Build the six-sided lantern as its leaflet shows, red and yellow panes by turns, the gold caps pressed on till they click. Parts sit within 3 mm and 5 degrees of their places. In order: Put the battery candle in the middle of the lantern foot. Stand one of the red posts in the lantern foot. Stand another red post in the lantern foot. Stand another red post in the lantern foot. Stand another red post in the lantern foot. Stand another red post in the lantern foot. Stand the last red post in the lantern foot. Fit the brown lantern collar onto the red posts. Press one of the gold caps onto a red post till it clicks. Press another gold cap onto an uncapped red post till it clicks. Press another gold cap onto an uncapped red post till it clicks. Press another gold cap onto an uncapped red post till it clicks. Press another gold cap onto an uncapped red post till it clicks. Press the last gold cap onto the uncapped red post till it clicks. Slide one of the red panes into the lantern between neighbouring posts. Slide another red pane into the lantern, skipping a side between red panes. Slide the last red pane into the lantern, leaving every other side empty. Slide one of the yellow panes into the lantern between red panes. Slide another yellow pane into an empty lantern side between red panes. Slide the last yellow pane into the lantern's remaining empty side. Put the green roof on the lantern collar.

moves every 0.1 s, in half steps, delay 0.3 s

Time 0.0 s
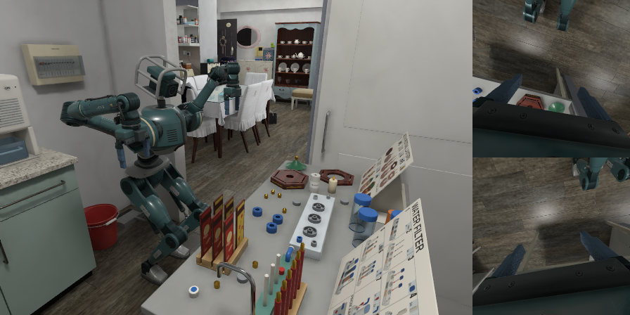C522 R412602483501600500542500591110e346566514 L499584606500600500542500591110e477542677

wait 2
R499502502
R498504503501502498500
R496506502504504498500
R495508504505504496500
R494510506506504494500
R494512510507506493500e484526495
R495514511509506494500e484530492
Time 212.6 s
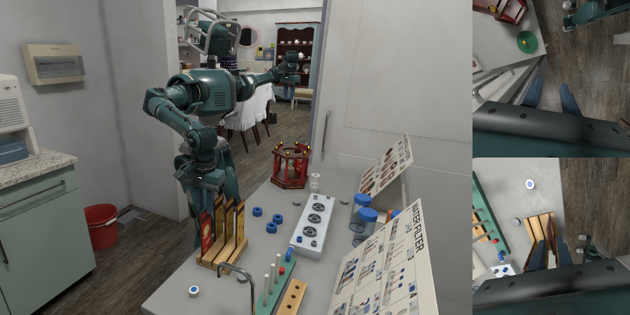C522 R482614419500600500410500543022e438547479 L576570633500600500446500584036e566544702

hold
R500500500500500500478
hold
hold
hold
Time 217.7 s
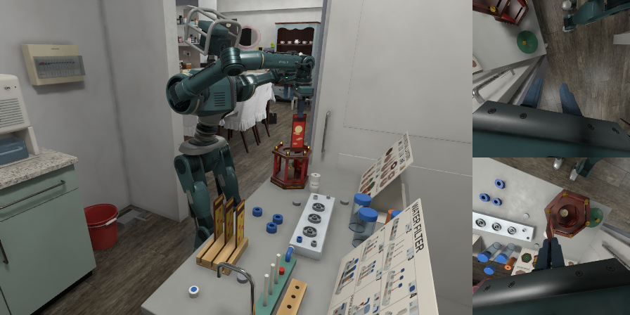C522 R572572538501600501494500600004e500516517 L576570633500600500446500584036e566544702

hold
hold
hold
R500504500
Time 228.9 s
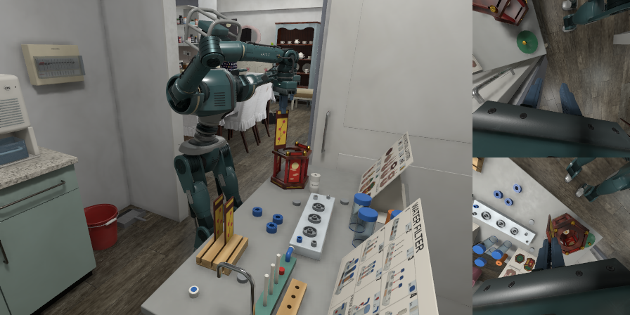C522 R553565534501600500466500594004e482507506 L576570633500600500446500584036e566544702

R544490599500520500500e551498577
R540504594501518498500e548506573
R537518585501516498500e542514564
R527538562501514498500e534518547
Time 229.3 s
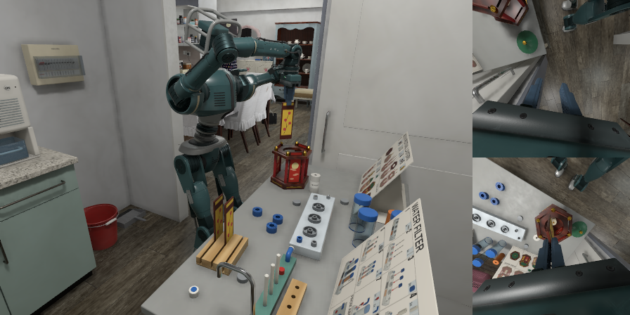C522 R562561555500600500479500598004e493505521 L576570633500600500446500584036e566544702

R518550542500512500500
R509550520500508500500
R503542507500504500500
R500526500
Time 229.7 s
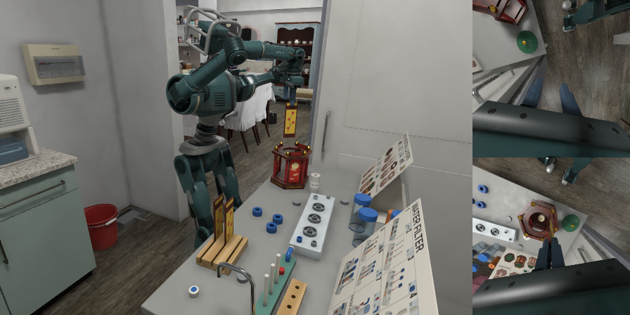C522 R569566570500600500490500600004e502507534 L576570634500600500446500584036e566544702

R501514498
R501506498
hold
hold
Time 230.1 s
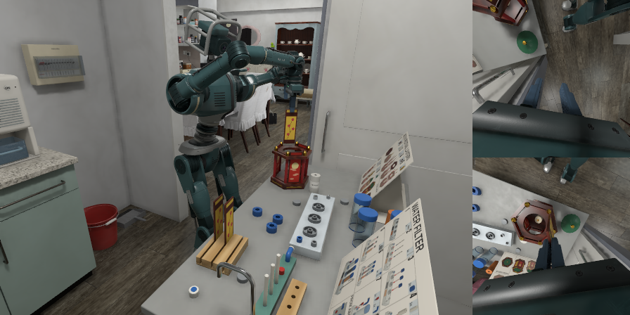C522 R570573572500600500493500600004e505510535 L576570633500600500446500584036e566544702

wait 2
R499504502
R497510501501502498500
R497518501
R500520500500500500500
R500516500
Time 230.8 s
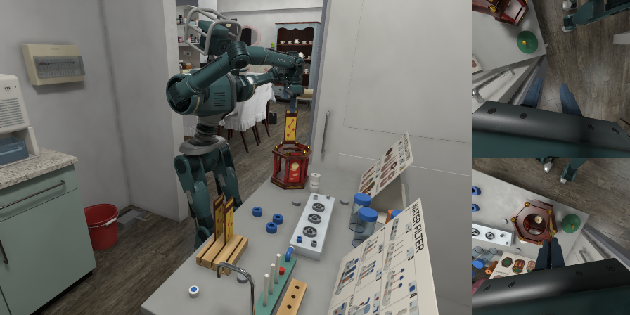C522 R570574572500600500493500600004e505511535 L576570633500600500446500584036e566544702

hold
hold
hold
R500520500e503502502
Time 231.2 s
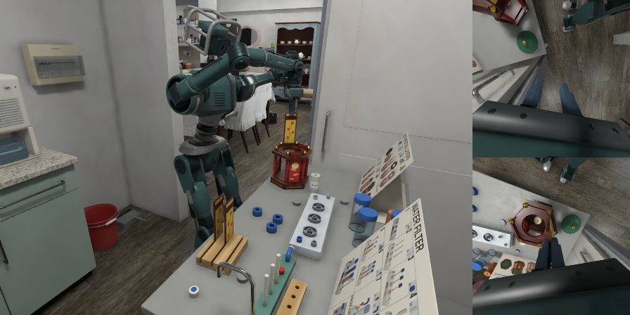C522 R570578572501600500494500600004e506512534 L576570633500600500446500584036e566544702

R502544501e507512500
R502570501e514524497
R501584498e518534495
R500596500e522548488
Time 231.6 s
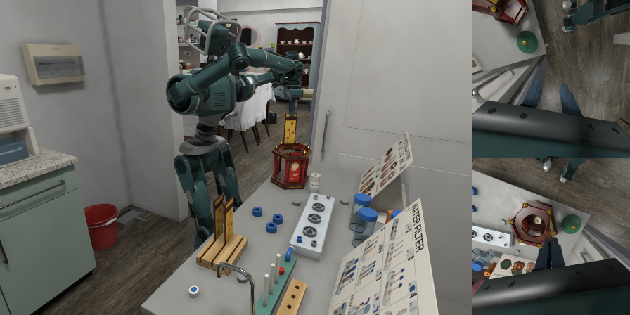C522 R570579572501600500494500600004e506512534 L576570633500600500446500584036e566544702

R500594500e523556486
R501580503
R499562502
R500544500
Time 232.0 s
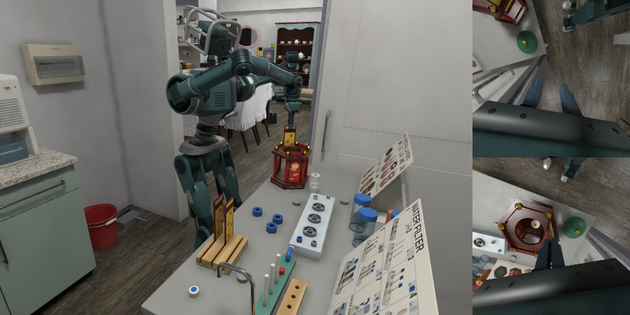C522 R570596572500600500494500600004e510519533 L576570633500600500446500584036e566544702

R500534500e507532488
R500528500
R500524500
R500516500
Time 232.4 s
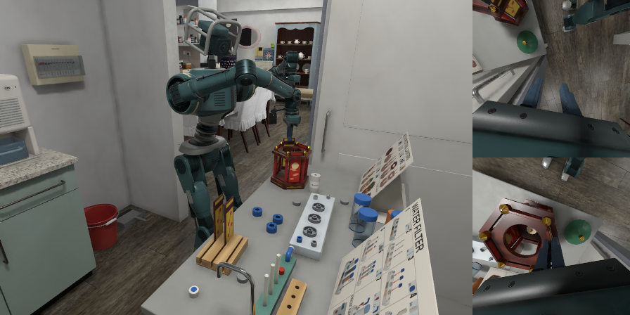C522 R570610572501600500494500600004e513527532 L576570633500600500446500584036e566544702

R500506500
hold
hold
R500502500500500500518
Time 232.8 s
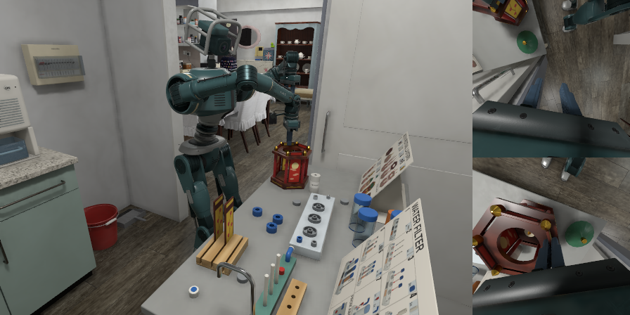C522 R570614572501600500494500600004e514532531 L576570633500600500446500584036e566544702

hold
R500500500
hold
R500488500
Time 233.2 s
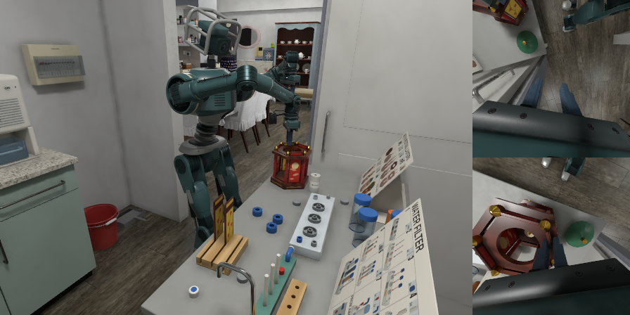C522 R570615572500600500494500600014e514532531 L576570633500600500446500584036e566544702

R500468500
R496450491500506500500
R489444476502516501500
R477448455501528503500e468458465
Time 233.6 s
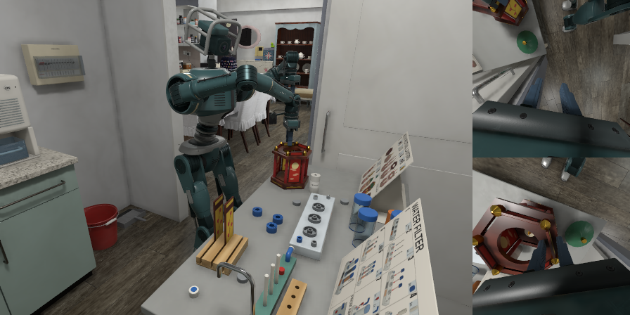C522 R570613572501600500494500600022e514532531 L576570633500600500446500584036e566544702

R464458430500536504500e457456452
R454470412500538504500e448462436
R449480404501540506500e444470431
R449490404501540506500e442478435
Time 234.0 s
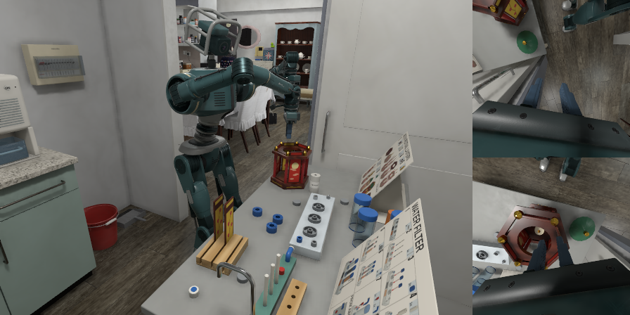C522 R567602566500600500508500600022e510525526 L576570633500600500446500584036e566544702

R450494402501540506500e440484438
R450498402502538504500e437488442
R450498402502540504500e435490445
R449500404502540504500e436496448
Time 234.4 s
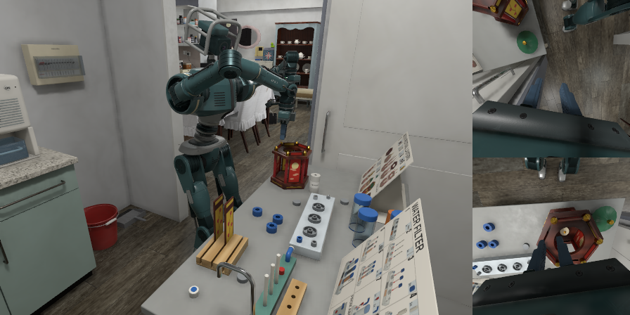C522 R557599546497600502536500593022e498518513 L576570633500600500446500584036e566544702

R449500404502540504500e434510444
R449500404502538504500e431520445
R451500405502538504500e430530446
R451500405502540504500e429532451
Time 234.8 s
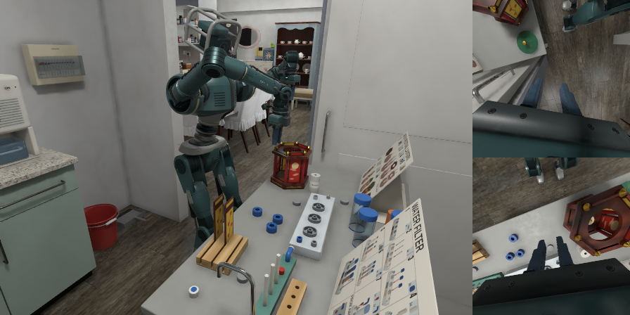C522 R546598526496600505561499579022e485516501 L576570633500600500446500584036e566544702

R452500404502540504500e429536455
R451500401502540504500e429536462
R450502402503540502500e435530471
R452500404503540502500e437528477
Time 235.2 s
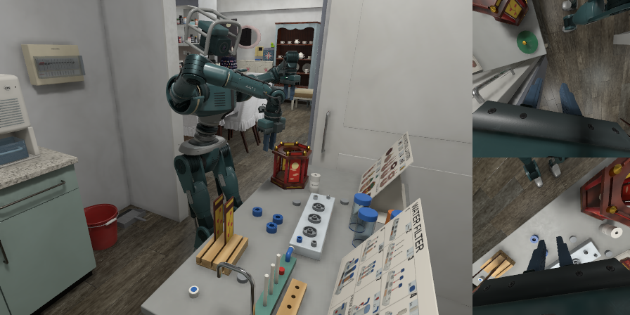C522 R536598506495600508581499559022e470521490 L576570633500600500446500584036e566544702

R451500405503538502500e442532480
R453500406503538502500
R453500402503540502500
R452500404503540502500
